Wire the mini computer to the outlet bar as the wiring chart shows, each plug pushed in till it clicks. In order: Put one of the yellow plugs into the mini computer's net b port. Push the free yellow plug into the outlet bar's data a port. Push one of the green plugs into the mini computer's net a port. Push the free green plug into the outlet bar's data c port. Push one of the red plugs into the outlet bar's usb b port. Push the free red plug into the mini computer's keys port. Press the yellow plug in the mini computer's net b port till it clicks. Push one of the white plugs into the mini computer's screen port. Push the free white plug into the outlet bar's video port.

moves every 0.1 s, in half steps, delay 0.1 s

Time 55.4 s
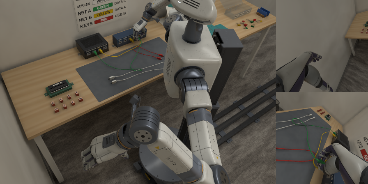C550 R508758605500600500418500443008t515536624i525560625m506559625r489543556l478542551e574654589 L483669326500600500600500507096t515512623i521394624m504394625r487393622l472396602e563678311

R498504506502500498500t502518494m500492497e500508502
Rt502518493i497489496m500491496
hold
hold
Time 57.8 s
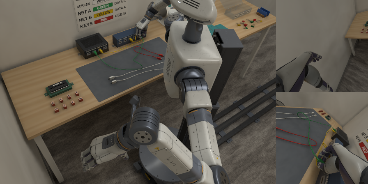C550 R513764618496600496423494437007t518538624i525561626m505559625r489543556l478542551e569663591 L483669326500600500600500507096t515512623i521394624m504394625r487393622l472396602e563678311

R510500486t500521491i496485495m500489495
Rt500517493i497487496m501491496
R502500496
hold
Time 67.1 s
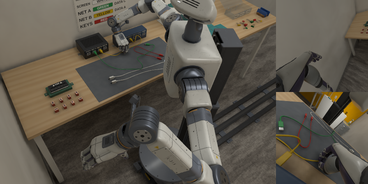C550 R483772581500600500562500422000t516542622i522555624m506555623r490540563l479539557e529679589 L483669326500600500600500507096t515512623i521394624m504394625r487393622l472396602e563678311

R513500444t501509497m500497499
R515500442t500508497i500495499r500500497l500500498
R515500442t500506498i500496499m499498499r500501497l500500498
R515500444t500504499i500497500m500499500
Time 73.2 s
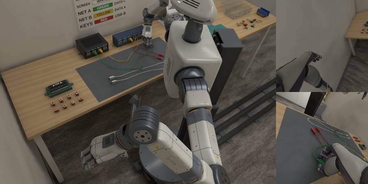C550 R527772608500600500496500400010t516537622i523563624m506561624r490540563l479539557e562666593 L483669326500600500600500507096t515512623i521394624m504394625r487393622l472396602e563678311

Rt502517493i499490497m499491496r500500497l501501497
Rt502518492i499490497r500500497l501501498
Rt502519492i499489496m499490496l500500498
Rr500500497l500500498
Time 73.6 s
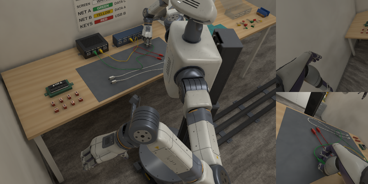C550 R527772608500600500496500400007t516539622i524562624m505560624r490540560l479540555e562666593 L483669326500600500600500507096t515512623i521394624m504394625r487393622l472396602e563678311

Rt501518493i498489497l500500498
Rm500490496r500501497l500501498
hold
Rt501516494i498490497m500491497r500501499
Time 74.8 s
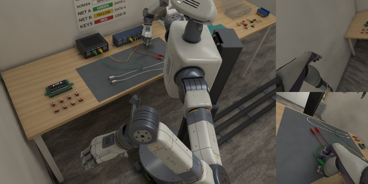C550 R527772607500600500490500401022t515528624i523565626m506565625r490540566l479539559e563666592 L483669326500600500600500507096t515512623i521394624m504394625r487393622l472396602e563678311

R498500494500530500500
R496500494500524502500e522496496
hold
R500500500500504500500i500499500
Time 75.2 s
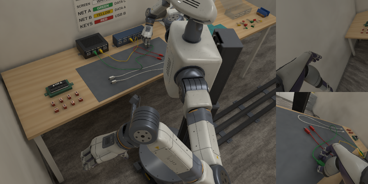C550 R526772606500600500474500404022t515529625i524565626m506565625r490540566l479539559e566665592 L483669326500600500600500507096t515512623i521394624m504394625r487393622l472396602e563678311

Ri500499500
Rt500503500i500498500m500499500
Rt500508498i500496499m500497499r500500498l500500499
R500502500t500505500i500494500m500496500r500500501l500500501
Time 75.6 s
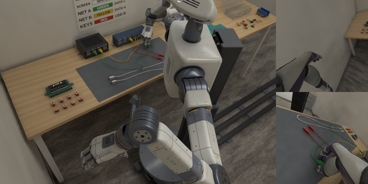C550 R526772606500600500473500404017t515531624i524563626m506564625r490540566l479539559e566665592 L483669326500600500600500507096t515512623i521394624m504394625r487393622l472396602e563678311

Rt500504500m500496500r500500501
Rt500497501i500501500m500496501r500500501l500500501
Rm500496500
Rm500495500
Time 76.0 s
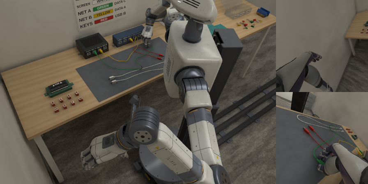C550 R526772606500600500473500404013t515533624i524562625m506559625r490540566l479539560e566665592 L483669326500600500600500507096t515512623i521394624m504394625r487393622l472396602e563678311

Rm500497500
Rt501510497i499494499m500496498r500500499l500500499
Rt502521493i499489497m499492496r500500497l501500497
Rt503527489i498487495m499489493
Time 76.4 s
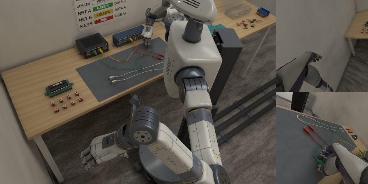C550 R526772606500600500473500404009t516534624i523560625m506557625r490540565l479539559e566665592 L483669326500600500600500507096t515512623i521394624m504394625r487393622l472396602e563678311

Rt502525490m499488494r500500497l501501497
Rt501517494i498492497m500492496r500500497l501501497
Rr500500497
R500496500r500500497l500500498
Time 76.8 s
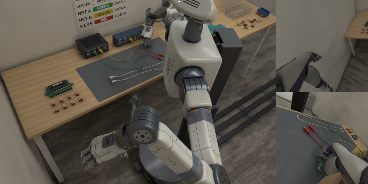C550 R526772606500600500473500404008t516536624i523560625m506557625r490540561l479540555e566665592 L483669326500600500600500507096t515512623i521394624m504394625r487393622l472396602e563678311

R500490500500502500500r500500497l500500498
R500482500500508500500
R500472500500518500500r500501497l500501498
R500462500500530500500
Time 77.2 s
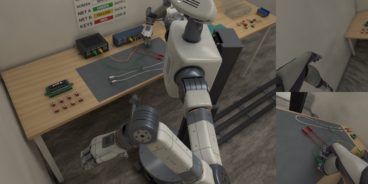C550 R526769607500600501467501405008t516536624i523560625m506558625r491540558l479540553e569663591 L483669326500600500600500507096t515512623i521394624m504394625r487393622l472396602e563678311

R498456500500536500500
R496454500500538502500r499501499l500501499
R492454502500540502500e550476481
R486462504500540500500
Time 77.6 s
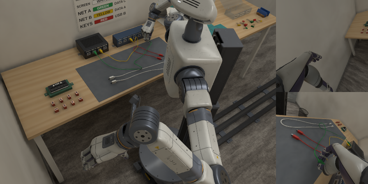C550 R525759607500600501443501418008t516536624i523560625m506558625r490541557l478541551e579657588 L483669326500600500600500507096t515512623i521394624m504394625r487393622l472396602e563678311

R474478512500538500500r500502499
R468494519500536500500
R470506525500534500500
R478510524500528502500
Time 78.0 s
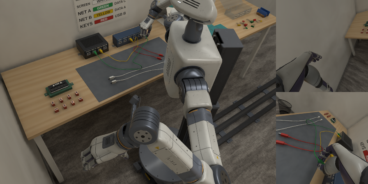C550 R519757610501600501423501437008t516536624i523560625m506558625r490543556l478542551e580656587 L483669326500600500600500507096t515512623i521394624m504394625r487393622l472396602e563678311

R486510518500516502500
R492506512500508500500
hold
hold
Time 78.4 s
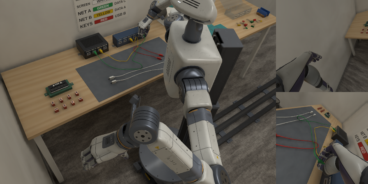C550 R517758613500600500418500443008t516536624i523560625m506558625r490543556l478542551e579657588 L483669326500600500600500507096t515512623i521394624m504394625r487393622l472396602e563678311

hold
hold
R500504504500486502500
R500508508498472502500
R500512508498466502500
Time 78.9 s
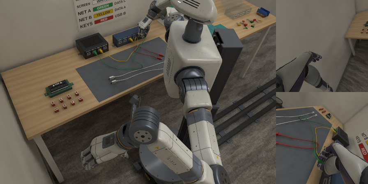C550 R517759614499600500424499435008t516536624i523560625m506558625r490543556l478542551e577659589 L483669326500600500600500507096t515512623i521394624m504394625r487393622l472396602e563678311

R500514508498468500500
R494516510498478500500
R490518510
R488516508
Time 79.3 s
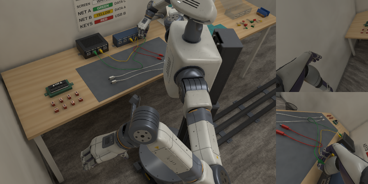C550 R516762616499600498435498424008t516536624i523560625m506558625r490543556l478542551e570663591 L483669326500600500600500507096t515512623i521394624m504394625r487393622l472396602e563678311

R488510508
R490504506
R494500506e498510502
R496500506
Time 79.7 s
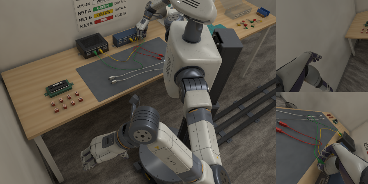C550 R514764617499600498435498424008t516536624i523560625m506558625r490543556l478542551e567665592 L483669326500600500600500507096t515512623i521394624m504394625r487393622l472396602e563678311

R496500506
R496500506
R496500508
R496500510t501518493i499491497m499491496
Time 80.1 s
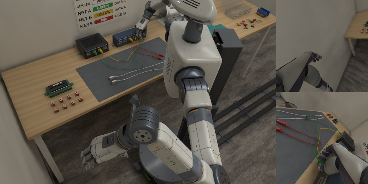C550 R513764618499600498435498424008t517537624i523561625m506558625r490543556l478542551e566665592 L483669326500600500600500507096t515512623i521394624m504394625r487393622l472396602e563678311

R496500512502498500500t500519492i498488496m499489495
Rt500521491i498486495m499488494
Rt500523490m500487494
R498502510
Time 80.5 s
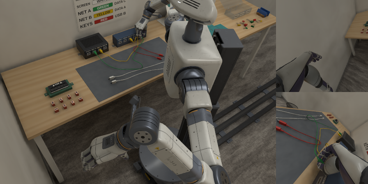C550 R513764618500600498436498423007t518538623i525562625m506558625r490543556l478542551e565666592 L483669325500600500600500507096t515512623i521394624m504394625r487393622l472396602e563678311

hold
hold
R500500504
R504500496500504500500
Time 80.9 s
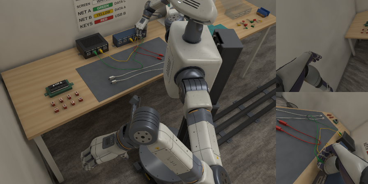C550 R513764618499600499436499423007t519538623i525562625m507559626r490543556l478542551e565666592 L483669326500600500600500507096t515512623i521394624m504394625r487393622l472396602e563678311

R508500492
R510500486t499519492i497487496m498488494
R508500488t499516494i497489496m498490495
hold
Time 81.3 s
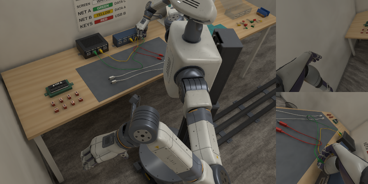C550 R515764616500600498435499424007t518538623i524561625m506558625r490543556l478542551e568664592 L483669326500600500600500507096t515512623i521394624m504394625r487393622l472396602e563678311

Ri498489497
hold
R500500500
hold
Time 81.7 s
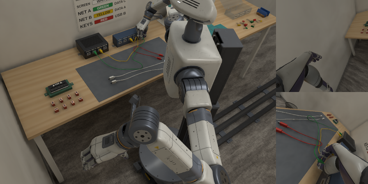C550 R515764616500600498435498424007t517537624i524561626m506558625r490543556l478542551e568664591 L483669326500600500600500507096t515512623i521394624m504394625r487393622l472396602e563678311

hold
R498498502
R498498506500498500500
R496498506
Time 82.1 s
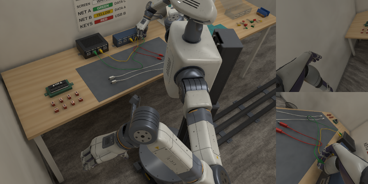C550 R515763617500600499435499424007t517537624i524561626m506558625r490543556l478542551e568664592 L483669326500600500600500507096t515512623i521394624m504394625r487393622l472396602e563678311

R496500506
R496500506
R496500506
R496500506
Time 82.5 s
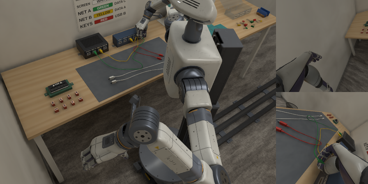C550 R514763618500600498436499424007t517537624i524561626m506558625r490543556l478542551e566665592 L483669326500600500600500507096t515512623i521394624m504394625r487393622l472396602e563678311

R496500508
R496500510
R494500512502498502500t500519492i497488495m500489495
Rt500522491i497486495m500487494
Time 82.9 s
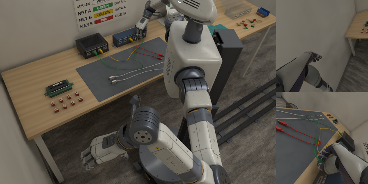C550 R514763619499600498436498423007t518538623i525562626m506558625r490543556l478542551e565666592 L483669325500600500600500507096t515512623i521394624m504394625r487393622l472396602e563678311

R496502510t500524489i497484494m499486493
Rt499523490
hold
hold
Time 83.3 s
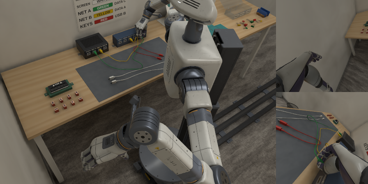C550 R513763619499600498437498423006t519539623i525563626m505558626r490543556l478542551e565666592 L483669325500600500600500507096t515512623i521394624m504394625r487393622l472396602e563678311

R502502502
R504502494502504500500
R508500488
R510500486t499520491i497486495m500488494
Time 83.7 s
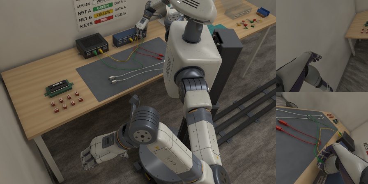C550 R514764618499600499435499424006t518538623i525562626m505558625r490543556l478542551e567664592 L483669326500600500600500507096t515512623i521394624m504394625r487393622l472396602e563678311

Rt499516494i497488496m501490495
R502500496
hold
hold
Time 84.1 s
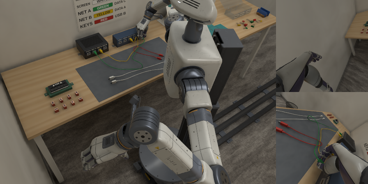C550 R515764616499600499435499424007t518537624i524561626m507558625r490543556l478542551e568664591 L483669326500600500600500507096t515512623i521394624m504394625r487393622l472396602e563678311

R500500504498496500500
R498498508498494500500
R496498508
R496500508
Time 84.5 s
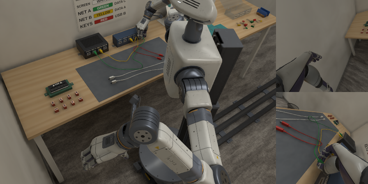C550 R515763618499600498437498422007t518537624i524561626m507558625r490543556l478542551e567665592 L483669326500600500600500507096t515512623i521394624m504394625r487393622l472396602e563678311

R496502506
R496500506
R496500506
R496500508
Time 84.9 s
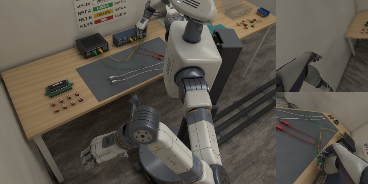C550 R514763619499600498438498422007t518537624i524561626m507558625r490543556l478542551e565665592 L483669326500600500600500507096t515512623i521394624m504394625r487393622l472396602e563678311

R494500510500498500500t499520492i498488496m499489495
R494502514t499522491i497486495m499487495
Rt499524489i497484494m498486493
Rt499524489
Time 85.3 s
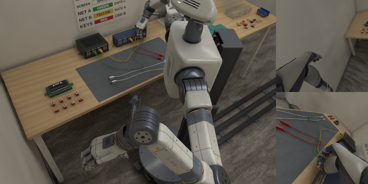C550 R514763619500600497439498421007t520539624i525563626m507559626r490543556l478542551e563666592 L483669325500600500600500507096t515512623i521394624m504394625r487393622l472396602e563678311

hold
hold
R500500502
R504500494502502500500
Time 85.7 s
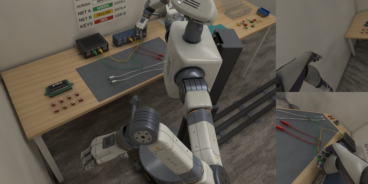C550 R514763619500600498438498421006t520539623i525563626m505558626r490543556l478542551e564666592 L483669326500600500600500507096t515512623i521394624m504394625r487393622l472396602e563678311

R508502490
R510500488t498520491i496485495m501488494
R506498492t498516494i497487496m501490496
hold
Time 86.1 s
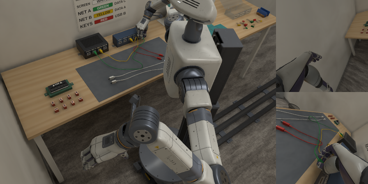C550 R515764617500600498438498422007t519538624i524562626m506557625r490543556l478542551e566664592 L483669326500600500600500507096t515512623i521394624m504394625r487393622l472396602e563678311

hold
Rm500490495
R498500500
R494500498500494502500
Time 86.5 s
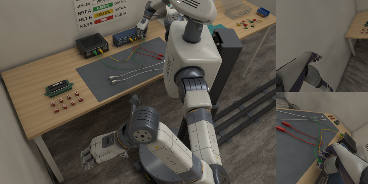C550 R515764617500600498438498422007t519537624i525561626m506557625r490543556l478542551e566664592 L483669326500600500600500507096t515512623i521394624m504394625r487393622l472396602e563678311

R490500498500488502500
R490500502500490500500
R492500506
R496500508
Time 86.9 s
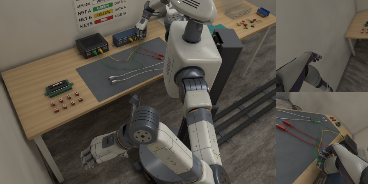C550 R513764618499600498443498418007t519537624i525561626m506557625r490543556l478542551e564665592 L483669326500600500600500507096t515512623i521394624m504394625r487393622l472396602e563678311

R496500506
R496500506
R496500506
R496500508
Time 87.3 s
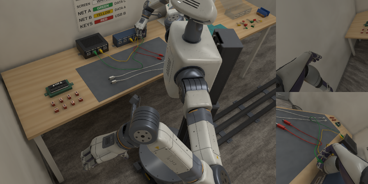C550 R513764619499600498443498418007t519537624i525561626m506557625r490543556l478542551e562666593 L483669326500600500600500507096t515512623i521394624m504394625r487393622l472396602e563678311

R496500510502498500500t498521492i497487496m499489495
Rt499524490i497485495m499488494
R498500508t499526488i496484494m499486493
hold
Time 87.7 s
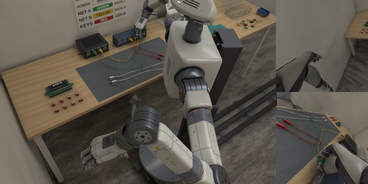C550 R512764619500600498444498417007t519538624i525561626m506557626r490543556l478542551e561666593 L483669326500600500600500507096t515512623i521394624m504394625r487393622l472396602e563678311

hold
R496500512500500500500t499525489i497483494
R492500518500498500500
R492502522
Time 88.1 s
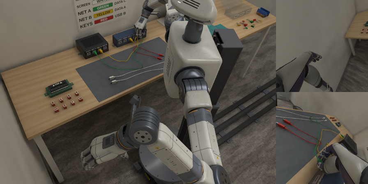C550 R512764620500600497445498417006t520538624i525562626m506557626r490543556l478542551e559667593 L483669325500600500600500507096t515512623i521394624m504394625r487393622l472396602e563678311

R492502522502498502500
R492500522
R492502520
R492502518504500500500
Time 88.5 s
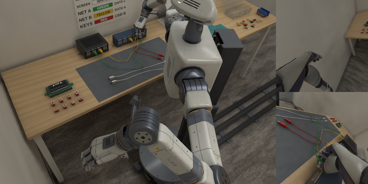C550 R511764622500600497447497416006t521540624i526563627m506558626r490543556l478542551e556668593 L483669325500600500600500507096t515512623i521394624m504394625r487393622l472396602e563678311

R492500518
hold
hold
R494502508502506502500
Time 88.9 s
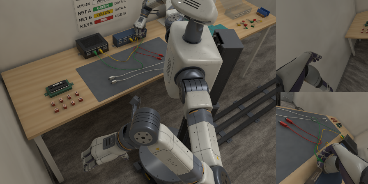C550 R511764622500600497447498415006t521540624i526564627m506559626r490543556l478542551e556668593 L483669325500600500600500507096t515512623i521394624m504394625r487393622l472396602e563678311

R498502500502510502500
R498500496502510500500e530496499
R498500494502508500500
R498500494
